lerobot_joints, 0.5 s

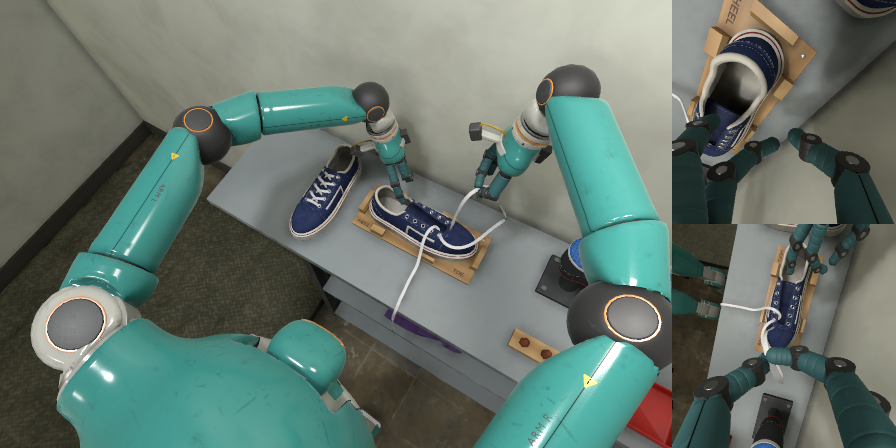R joints 104 37 -86 51 119 -88 17, 572 -98 1035, -12 20 -97, 95 30 -6, 14, tips 0 -17 146, 12 -8 134, -12 37 146. L joints 92 38 -88 62 -74 60 72, 605 76 901, 13 -28 -95, 84 53 -4, 37, tips 0 12 145, 12 -72 147, -12 -12 146. Torso joints 485. Base. Camera 144 -131 1693, 31 31 -90, 54 -84 -10
{"right_j1.pos": 103.7, "right_j2.pos": 37.3, "right_j3.pos": -86.0, "right_j4.pos": 51.4, "right_j5.pos": 118.8, "right_j6.pos": -88.2, "right_j7.pos": 17.5, "right_grip.pos": 11, "right_thumb_x.pos": 0.0, "right_thumb_y.pos": -16.6, "right_thumb_z.pos": 145.8, "right_index_x.pos": 11.5, "right_index_y.pos": -7.7, "right_index_z.pos": 133.7, "right_middle_x.pos": -11.5, "right_middle_y.pos": 37.4, "right_middle_z.pos": 146.5, "left_j1.pos": 91.6, "left_j2.pos": 37.7, "left_j3.pos": -87.8, "left_j4.pos": 62.4, "left_j5.pos": -74.3, "left_j6.pos": 59.5, "left_j7.pos": 72.0, "left_grip.pos": 29, "left_thumb_x.pos": 0.0, "left_thumb_y.pos": 12.4, "left_thumb_z.pos": 145.3, "left_index_x.pos": 11.5, "left_index_y.pos": -71.9, "left_index_z.pos": 146.8, "left_middle_x.pos": -11.5, "left_middle_y.pos": -11.6, "left_middle_z.pos": 146.3, "t1.pos": 485.1, "forward.pos": 0.0, "left.pos": 0.0, "turn_left.pos": 0.0}

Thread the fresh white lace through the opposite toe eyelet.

{"right_j1.pos": 103.7, "right_j2.pos": 30.8, "right_j3.pos": -88.2, "right_j4.pos": 40.6, "right_j5.pos": 118.7, "right_j6.pos": -89.8, "right_j7.pos": 28.1, "right_grip.pos": 11, "right_thumb_x.pos": 0.0, "right_thumb_y.pos": -15.7, "right_thumb_z.pos": 145.6, "right_index_x.pos": 11.5, "right_index_y.pos": -8.4, "right_index_z.pos": 133.2, "right_middle_x.pos": -11.5, "right_middle_y.pos": 38.0, "right_middle_z.pos": 146.5, "left_j1.pos": 91.6, "left_j2.pos": 37.8, "left_j3.pos": -87.8, "left_j4.pos": 62.5, "left_j5.pos": -74.4, "left_j6.pos": 59.5, "left_j7.pos": 72.0, "left_grip.pos": 29, "left_thumb_x.pos": 0.0, "left_thumb_y.pos": 12.7, "left_thumb_z.pos": 145.8, "left_index_x.pos": 11.5, "left_index_y.pos": -71.8, "left_index_z.pos": 146.6, "left_middle_x.pos": -11.5, "left_middle_y.pos": -11.8, "left_middle_z.pos": 146.4, "t1.pos": 484.9, "forward.pos": 0.0, "left.pos": 0.0, "turn_left.pos": 0.0}
